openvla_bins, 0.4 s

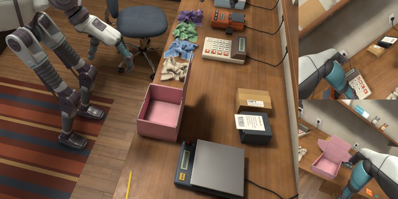R -132 -132 925, 0 66 75, 94 25 -22, 119, tips 21 -14 152, 30 130 154, 6 130 155. L 317 -456 1265, 0 66 75, -94 -25 22, 119, tips 22 14 152, 30 -130 154, 6 -130 154. Base. Camera 1743, 0 -66 -75

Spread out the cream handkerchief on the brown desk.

128 128 128 128 128 128 255 128 128 128 128 128 128 128 128 128 128 128 128 128 128 128 255 128 128 128 128 128 128 128 128 128 130 167 119
